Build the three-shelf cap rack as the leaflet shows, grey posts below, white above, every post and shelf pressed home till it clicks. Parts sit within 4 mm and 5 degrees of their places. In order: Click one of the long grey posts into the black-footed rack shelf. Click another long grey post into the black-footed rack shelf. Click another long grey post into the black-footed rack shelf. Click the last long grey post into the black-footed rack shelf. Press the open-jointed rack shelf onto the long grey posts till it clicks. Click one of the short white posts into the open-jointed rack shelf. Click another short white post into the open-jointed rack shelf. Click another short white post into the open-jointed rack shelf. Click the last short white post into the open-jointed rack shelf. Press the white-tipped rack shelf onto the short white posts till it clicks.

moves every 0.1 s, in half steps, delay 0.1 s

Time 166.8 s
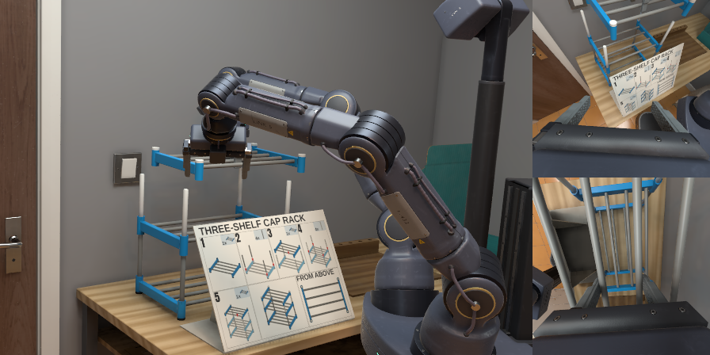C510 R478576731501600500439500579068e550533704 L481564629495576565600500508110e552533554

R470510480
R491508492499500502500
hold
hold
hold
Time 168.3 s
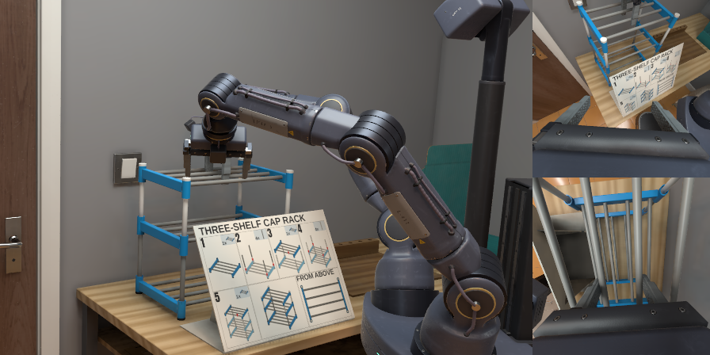C510 R474587729500600500438500578068e549535705 L481564629495576565600500508110e552533554

R504534498
R504532498
R504526498
R504520498
R504514498
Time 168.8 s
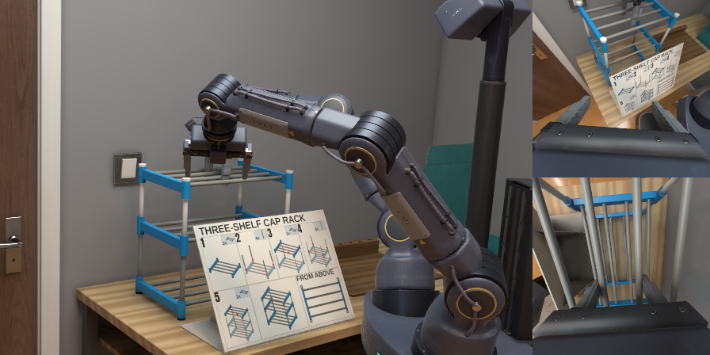C510 R474587729498600500438499578068e550534705 L481564629495576565600500508110e552534554

R506508499
hold
hold
hold
hold
R504508498499500494522
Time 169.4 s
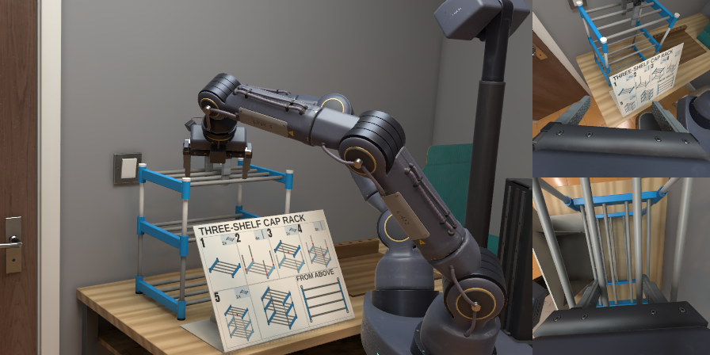C510 R474587729498600500438499578068e550534705 L481564629495576565600500508110e552534554

hold
hold
hold
hold
hold
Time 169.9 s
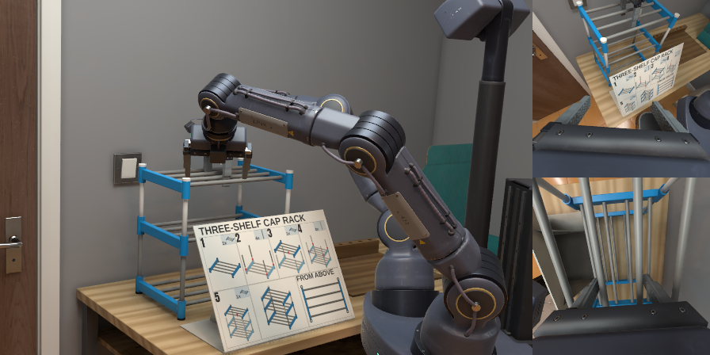C510 R474588729500600500438500578090e549535705 L481564629495576565600500508110e552534554

R504494498
R504484498
R505472496
R512448493
R524430490
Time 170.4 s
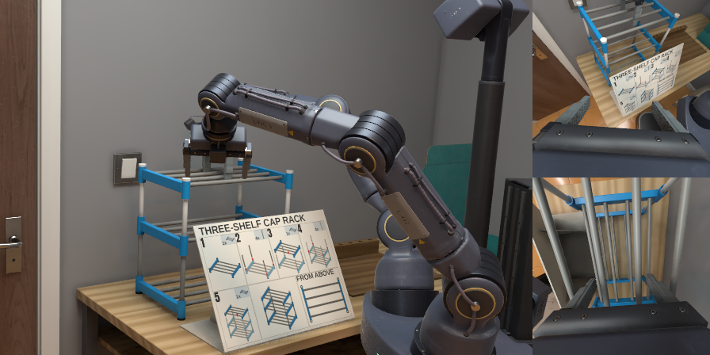C510 R475583728501600500438501578090e549535704 L481564629495576565600500508110e552533554

R553432478
R580446468
R595454463
R594458462
R588462463
